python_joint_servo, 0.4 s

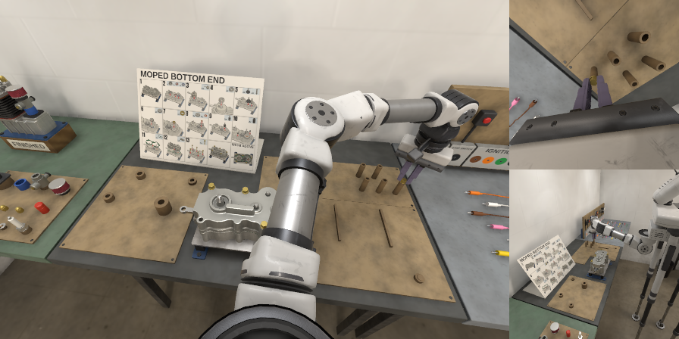R joints 2 103 102 69 73 84 -38, 753 -369 897, 0 0 -100, 51 86 0, 12. Torso joints 594. Base. Camera 251 10 1388, 70 8 -71, 12 -99 0
arm.servo_j([0.038, 1.803, 1.787, 1.200, 1.273, 1.463, -0.661])
arm.gripper.move(0.012)
torso.move(0.594)
base.move(0.000, 0.000, 0.000)

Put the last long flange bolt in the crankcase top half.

arm.servo_j([0.038, 1.827, 1.776, 1.194, 1.254, 1.484, -0.708])
arm.gripper.move(0.000)
